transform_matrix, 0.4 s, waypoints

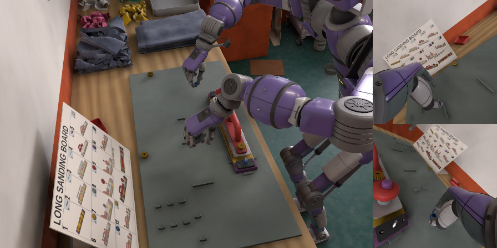R 505 -223 73, 1 0 -100, 87 49 1, 2, tips 15 35 124, 16 60 125, 7 45 63, -10 42 56. L 574 169 160, 1 0 -100, -100 1 -1, 22, tips 15 -21 125, 15 -72 125, 6 -44 74, -10 -40 66. Base. Camera 695 856 915, -9 -71 -70, -98 19 -7
right matrix: -0.489 0.872 0.007 0.505 0.872 0.489 0.003 -0.223 0.000 0.007 -1.000 0.073; gripper: 0.002; thumb: 0.015 0.035 0.124; index: 0.016 0.060 0.125; middle: 0.007 0.045 0.063; ring: -0.010 0.042 0.056
left matrix: -0.006 -1.000 0.006 0.574 -1.000 0.006 -0.003 0.169 0.003 -0.006 -1.000 0.160; gripper: 0.022; thumb: 0.015 -0.021 0.125; index: 0.015 -0.072 0.125; middle: 0.006 -0.044 0.074; ring: -0.010 -0.040 0.066
base: 0.000 0.000 0.000

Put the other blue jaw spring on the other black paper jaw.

right matrix: -0.489 0.872 0.007 0.430 0.872 0.489 0.003 -0.189 0.000 0.007 -1.000 0.101; gripper: 0.000; thumb: 0.017 0.047 0.120; index: 0.018 0.049 0.121; middle: 0.007 0.044 0.063
left matrix: -0.006 -1.000 0.006 0.573 -1.000 0.006 -0.002 0.169 0.002 -0.006 -1.000 0.160; ring: -0.010 -0.040 0.065
